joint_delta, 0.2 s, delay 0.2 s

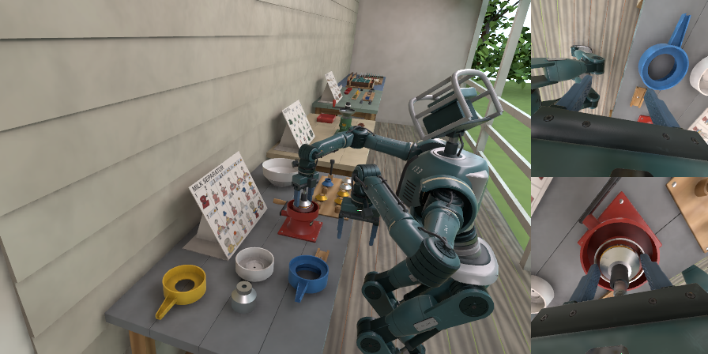R joints 98 8 -97 73 -81 86 93, 509 6 855, 1 0 -100, -49 -87 0, 66. L joints 97 84 -74 139 108 -104 -31, 273 302 922, 1 -1 -100, 100 2 1, 85. Torso joints 261. Base. Camera 245 1236 1497, 30 -86 -40, -94 -35 4

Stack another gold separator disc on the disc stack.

R507500505498505508499506 B500500500
